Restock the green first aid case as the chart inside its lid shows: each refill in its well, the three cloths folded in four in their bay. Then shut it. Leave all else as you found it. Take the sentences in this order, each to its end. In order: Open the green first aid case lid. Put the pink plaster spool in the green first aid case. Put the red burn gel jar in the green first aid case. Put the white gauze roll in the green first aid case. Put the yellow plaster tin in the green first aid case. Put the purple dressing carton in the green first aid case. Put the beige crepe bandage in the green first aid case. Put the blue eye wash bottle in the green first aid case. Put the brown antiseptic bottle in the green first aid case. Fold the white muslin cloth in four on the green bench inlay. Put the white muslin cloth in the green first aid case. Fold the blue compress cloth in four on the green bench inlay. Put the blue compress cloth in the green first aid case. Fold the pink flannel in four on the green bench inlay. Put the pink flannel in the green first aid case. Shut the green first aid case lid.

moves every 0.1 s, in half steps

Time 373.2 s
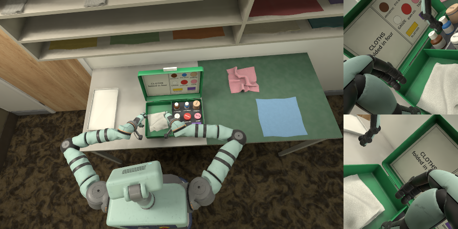C566 R478758354485598516459480589040t512513604i518565605m503566605e567717310 L440758353514598516465520409040t512487605i518435605m503435606e354719304

R510474499 L492476499494504502500
hold
hold
hold
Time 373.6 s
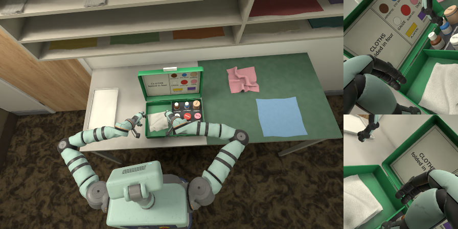C566 R479755354485598513457482589040t512513604i518565605m503566605e568715309 L439755353513598513463517409040t512487605i518435605m503435606e353716304

L500496497
hold
hold
R499498498
hold
R500498497
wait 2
L506502500498498501500t500499500i500501500m500501500
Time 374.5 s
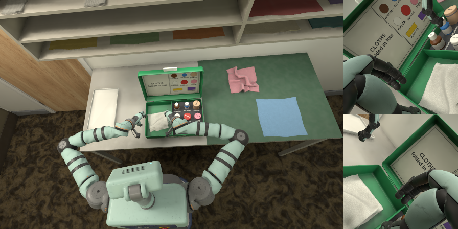C566 R479755354485598513457482589040t512513604i518565605m503566605e568715309 L439755353513598513463517409040t512487605i518435605m503435606e353716304

L511508504495498504500t500497500i500503500m500504500
L516512510492496507500t500495500m500502500
L520516511491494508500t501488498i500508499m500504499
L522518510491496508500t500496500i500504500m500504500
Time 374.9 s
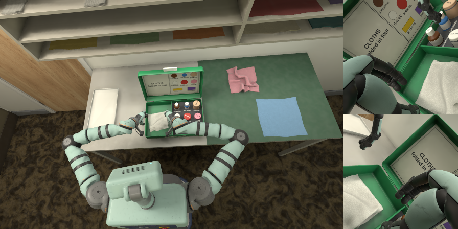C566 R479755354486598513457482589040t512513604i518565605m503566605e568715310 L442759355508599508465510407031t513482604i518438605m503438605e359716308

L519518510491496508500t500496499i500503499m500503499
L518520508490494506500t501489498i500507499m500506499
L518522508490494506500t500498500i500504500m500504500
L518524508490494506500t500499501m500504501
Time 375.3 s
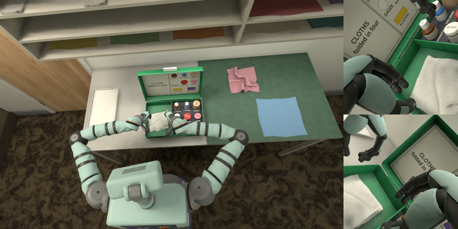C566 R479755354486598513457482589040t512513604i518565605m503566605e568715309 L446764357502600500469501405016t514473603i518445604m503443605e366717313

L516524507491494505500t499501502i500502501m500504501
L514524507491496505500t499499501i500503501m500505500
L512524505491496505500t500496500i500504500m500506500
L511524504491494505500t500494500i500506500m500506500
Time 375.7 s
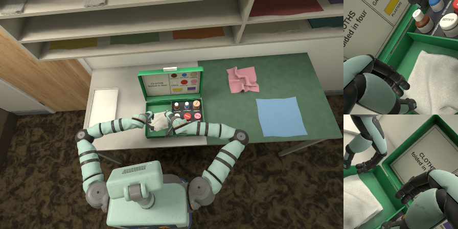C566 R479755354486598513457482589040t512513604i518565605m503566605e568715309 L450770359498600492472492404013t513474605i518448606m503449605e373719316

L511526501490494503500i500506500m500505500
L511528501491496502500t500495500i500506500m500506500
L510530502491496502500t500495500i500506500m500506500
L508536501490494503500t500494500i500506500
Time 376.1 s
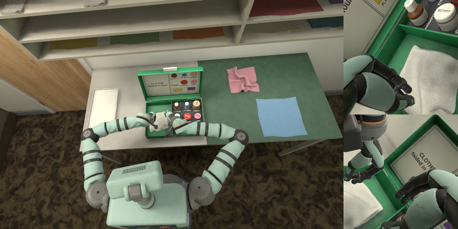C566 R479755354485598513457482589040t512513604i518565605m503566605e568715309 L452777360496599484477484404000t513468605i518454606m503455606e378722318

L507542499487492503500t500497499i500503499m500502499
L506540500489494502500t501487495i499510496m501505497
L506536500490494501500t501486495i499509497
L504528499493496501500t502483494i499510496m500505498
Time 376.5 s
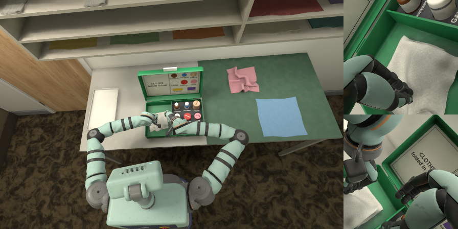C566 R479755354485598513457482589040t512513604i518565605m503566605e568715309 L454787360495597475482474405000t512465604i518460605m504459604e383727319

L500520497496498501500t502493498i499503499m500501500
L498510494t501499499i499499500m500500501
L495504488t502491497i498505498m500504499
L491500484t503479492i498514494m501508497
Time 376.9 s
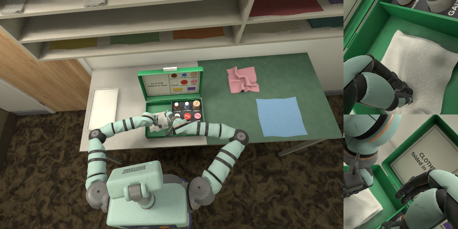C566 R479755354485598513457482589040t512513604i518565605m503566605e568715309 L454790359495596473483472406000t512465604i518459605m503459605e383729319

R497498497499500498500 L490500479t505470484i498520489m501511494
L494498484
R499496498 Lt505472484
hold
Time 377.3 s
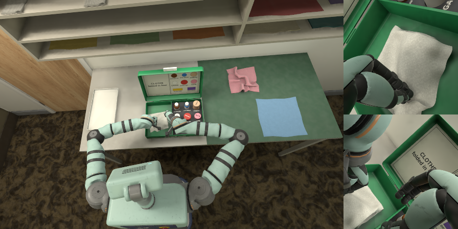C566 R479755354486598512457483589040t512513604i518565605m503566605e568714310 L452790356495596473483472405000t511460603i517462604m503460605e381729319

L499498498
Lt506474486
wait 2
Lt506474485
hold
L498496494
L493498485
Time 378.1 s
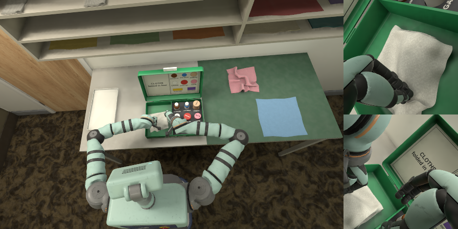C566 R479755354486598512457483589040t512513604i518565605m503566605e568714310 L452791356495596473483472405000t511460603i517462604m503460605e381729319

L490500479
L490502477
L490504477
L489506478
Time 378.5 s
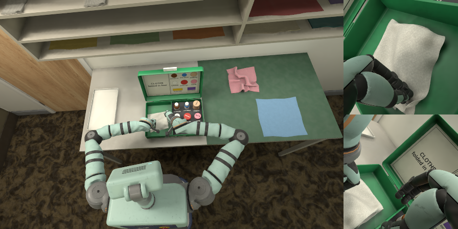C566 R479755354486598512457483589040t512513604i518565605m503566605e568714310 L450792352495596473483472405000t511460603i517462604m503460605e378729318

L489506478
L490504479e492498497
L493502482
L495496488
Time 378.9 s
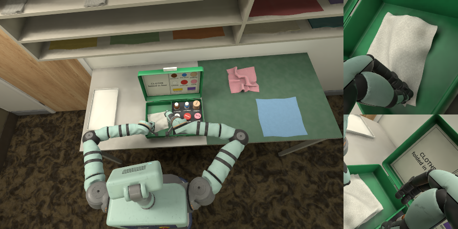C566 R479755354486598512457483589040t512513604i518565605m503566605e568714310 L448793348495596473483473405000t511460603i517462604m503460605e375729317

L496488493
L499472496
L497458497
L497450497
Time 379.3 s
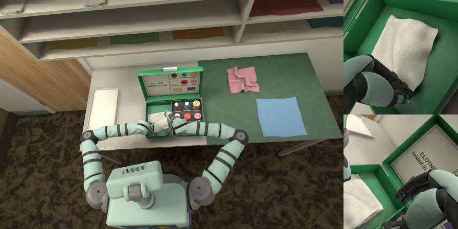C566 R479755354486598512457483589040t512513604i518565605m503566605e568714310 L448788347495596473483472405000t511460603i517462604m503460605e374725317

L499448496t505476486i498516491m501509494
L499450498t504486493i499508496m501504497
L496452501504502499500t503499499i500498500m500498499
L493454501507504496500t502510501i501488502m500490501
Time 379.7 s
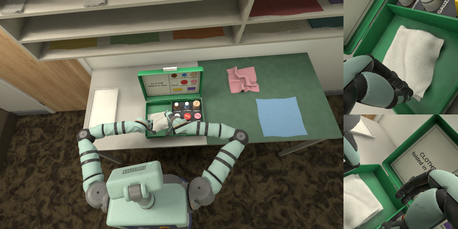C566 R479755354486598512457483589040t512513604i518565605m503566605e568714310 L447778347495597474482474405000t511461603i518458605m504459605e373718316

L490454501512504495500t501507501i500495501m499495501
L489454502515508493500t500511500i501491500m500491500
L487452506519510492500t500505501i500497500m500497500
L484452509523510490500t501507500i499494499m500493499
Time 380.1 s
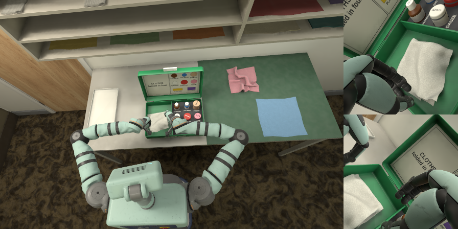C566 R479755354486598512457483589040t512513604i518565605m503566605e568714310 L445768348499599486476486404008t512471604i519450606m503450605e367715313

L481454508526512488500t501503501i499498500m500497500
L479454510528514487500t500506500i500494500m500494500
L481458508528514487500t500503500i500497500m500498500
L485466507525512489500t500505500i500495500m500495500
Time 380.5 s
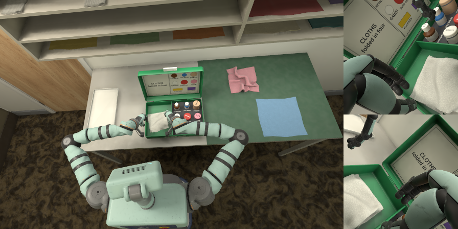C566 R479755354486598512457483589040t512513604i518565605m503566605e568714310 L441758352509599507466509406019t512476605i518445606m503445605e357715307

L490476506516508491500m500497500
L496488501507504496500
hold
hold
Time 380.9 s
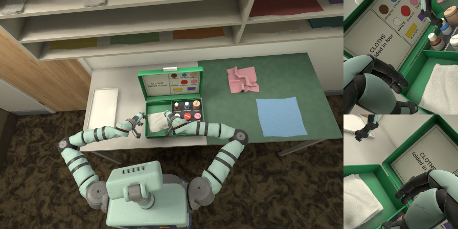C566 R479755354486598512457483589040t512513604i518565605m503566605e568714310 L440755353513598514463518409024t513479605i518442606m503442605e354716304

R501496502500494500500i500501500 L508498493498506501500t500501500m500499500
R501496507500486497500t500499500 L515496487498514501500t500502500i500499500
R503496513500478497500 L524494482500520503500i500498500m500498500
R504494517500474497500i500501500m500501500 L530494477500526503500
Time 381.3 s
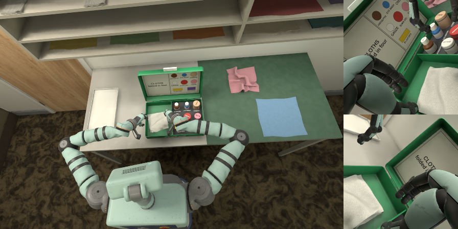C566 R479755356486598511448484584041t512513604i518566605m503566605e569714309 L443755351512598512454517413027t512480605i518441606m503441605e355715305

R507494520499472496500t500499500 L533494474498530504500t500502500i500498500m500498500
R506494519499470496500t500499500i500501500 L533494474498530504500
R504492520500470497500m500501500 L533494474500530503500t500503500i500498500m500498500
R504492520502470496500t500499500i500501500m500501500 L532492475500530503500
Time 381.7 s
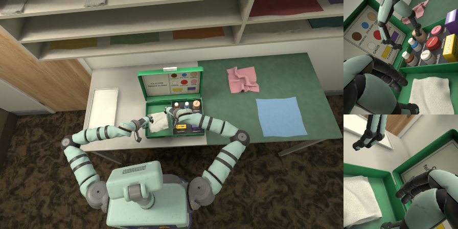C566 R481755361487599507430486570042t512512604i518567605m503567605e569714309 L450754345512599509435514425031t512482605i518439606m503439605e357715307

R503494519500470494500t500499500 L532492475498530504500t500503500i500497500m500497500
R504494520499472496500t500498500i500501500m500501500 L533494474500528506500i500498500m500498500
R506494519499472496500 L533494474500528506500t500503500i500497500m500497500
R504494517500470494500i500502500m500501500 L533494474498530504500t500502500i500499500m500499500
